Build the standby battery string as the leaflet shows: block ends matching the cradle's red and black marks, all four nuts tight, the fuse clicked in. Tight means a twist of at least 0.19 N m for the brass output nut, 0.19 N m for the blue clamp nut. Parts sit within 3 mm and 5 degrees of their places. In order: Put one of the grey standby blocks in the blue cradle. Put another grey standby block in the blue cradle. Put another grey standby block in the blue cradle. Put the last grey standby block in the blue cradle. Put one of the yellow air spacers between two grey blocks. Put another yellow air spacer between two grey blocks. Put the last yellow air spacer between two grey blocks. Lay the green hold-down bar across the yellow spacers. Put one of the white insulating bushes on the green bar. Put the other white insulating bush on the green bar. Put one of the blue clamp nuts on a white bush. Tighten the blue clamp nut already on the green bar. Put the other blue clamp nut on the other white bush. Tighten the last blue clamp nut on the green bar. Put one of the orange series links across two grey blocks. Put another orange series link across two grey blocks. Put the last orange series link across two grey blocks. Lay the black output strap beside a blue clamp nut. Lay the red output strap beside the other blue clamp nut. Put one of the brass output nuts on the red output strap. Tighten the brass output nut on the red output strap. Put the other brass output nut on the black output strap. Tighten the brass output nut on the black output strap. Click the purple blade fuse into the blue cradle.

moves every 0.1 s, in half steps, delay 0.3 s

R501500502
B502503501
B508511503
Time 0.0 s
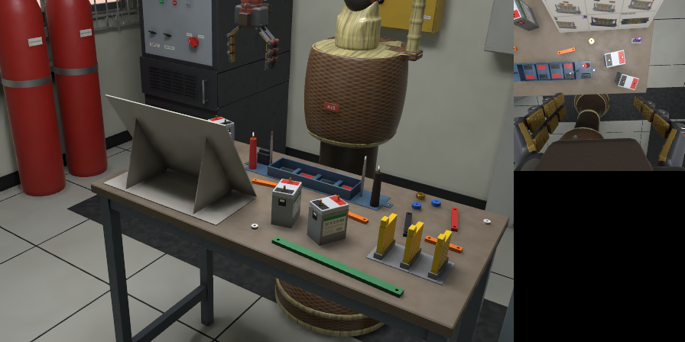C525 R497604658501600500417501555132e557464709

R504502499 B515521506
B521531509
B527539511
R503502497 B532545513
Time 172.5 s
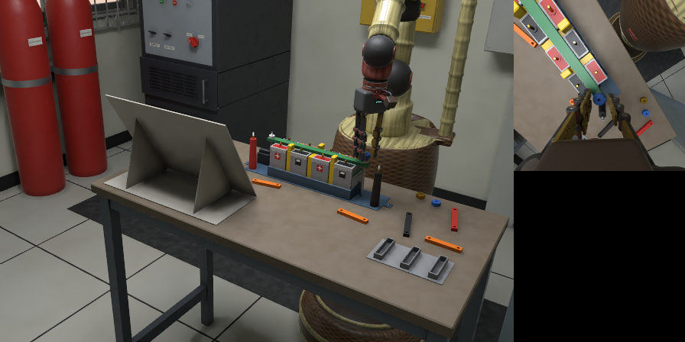C525 R580645590501600500582500557034e613513673

R502500501502390499500
R502500501502390501500
R502500501500390500500
R502500501500390500500
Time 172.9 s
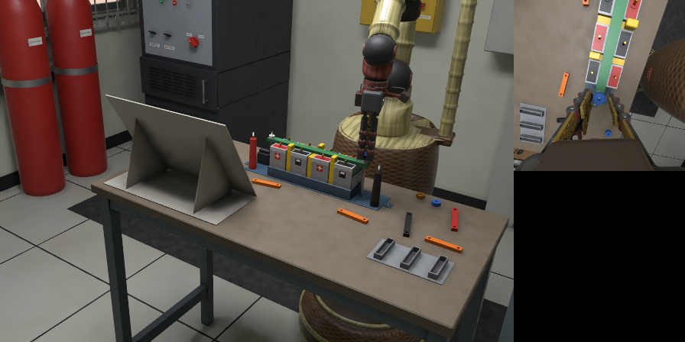C525 R580645590500600500513500599034e613513673

R502500501500388500500
R504500501501388502500
R502500501501390502500
R502498501502390499500
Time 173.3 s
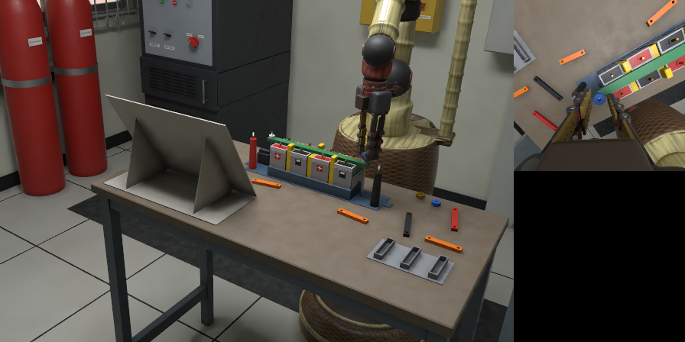C525 R580645590501600499435501576034e613513673

R502498501502390499500
R504500501500390500500
R505500503501388502500
R503500503501388502500
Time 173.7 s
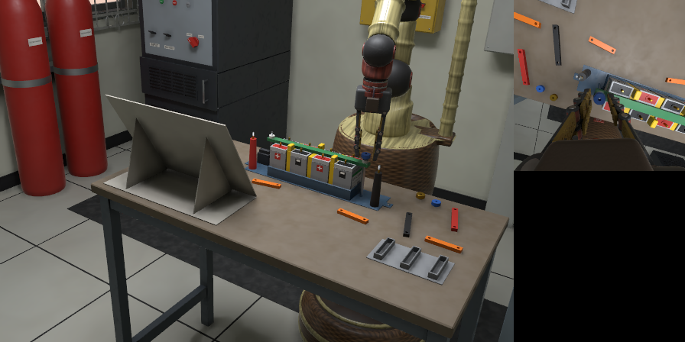C525 R580645590501600500400501502034e613513673

R502500501500390500500
R502500501500390500500
R502500501500390500500
R504500501501390502500
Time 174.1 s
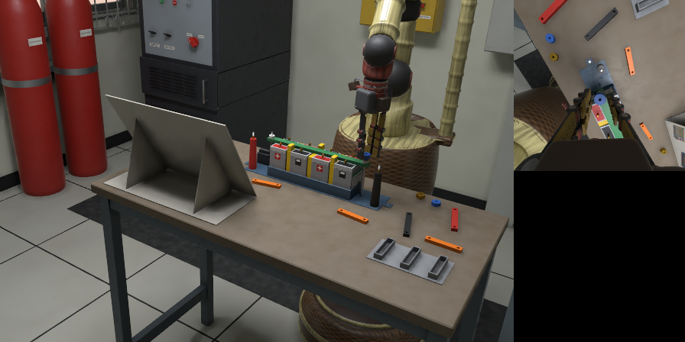C525 R580645590500600500431500427034e613513673

R504500501501390502500
R502498501500388500500
R502498501500388500500
R502500501500394500479
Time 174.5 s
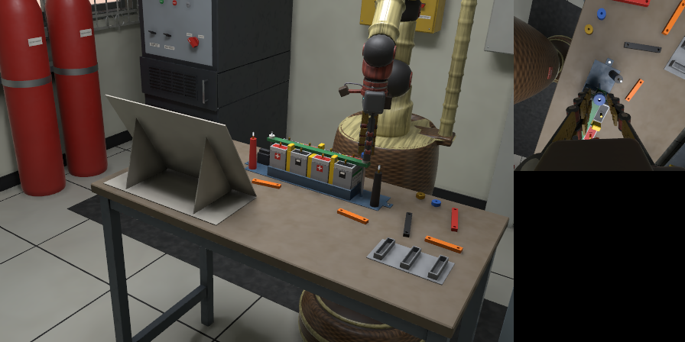C525 R580645590500600500508500400034e613513673

R502500501500414500500
R502500501501442502500
R504500501501488502500
R505500503500536500500
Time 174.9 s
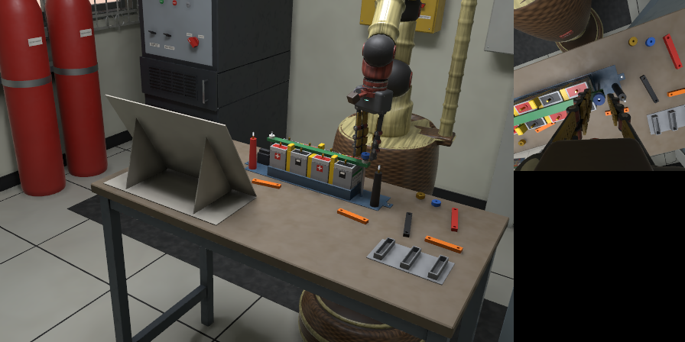C525 R580645590501600500575499433034e613513673

R502500501500576500500
R502500501500600500500
R502500501498608501500
R503500503498610501500
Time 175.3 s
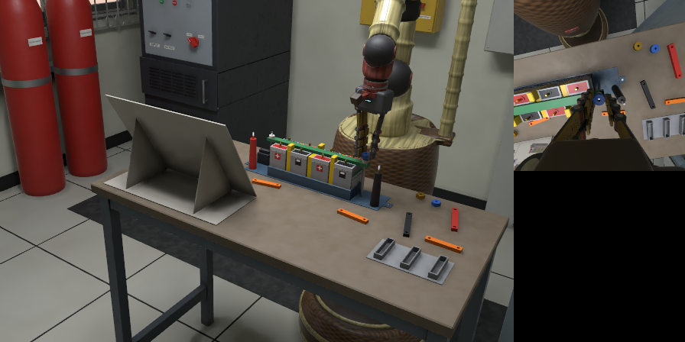C525 R580645590500600500560500420023e613513673

R503500503500610500500
R503500503499610498500
R503500503498612499500
R503500503498612501500
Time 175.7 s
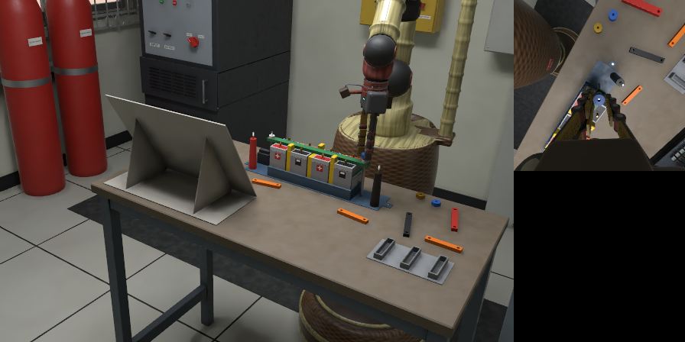C525 R580645590500600500483500402022e613513673

R505500503500610500500
R505500503500610500500
R505500503498610501500
R505500503498610501500
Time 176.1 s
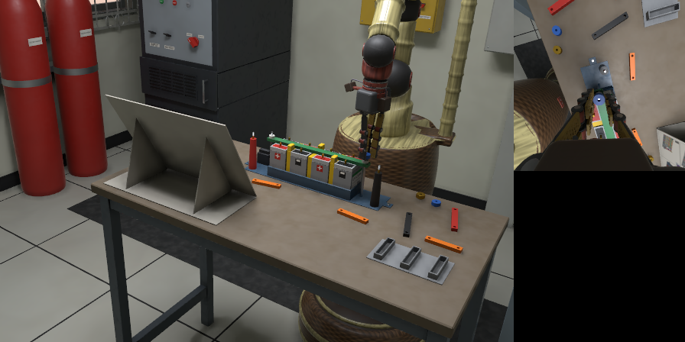C525 R579645590500600500415500447022e613513673

R505500503498612501500
R505500503500612500500
R507500502500610500500
R507500502498610501500
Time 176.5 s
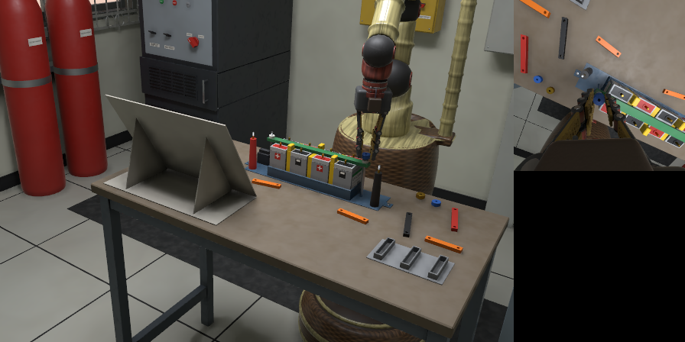C525 R579645590500600500404500527022e613513673

R507500502498610501500
R507500502498610499500
R506500500499610498500
R506500500499612498500
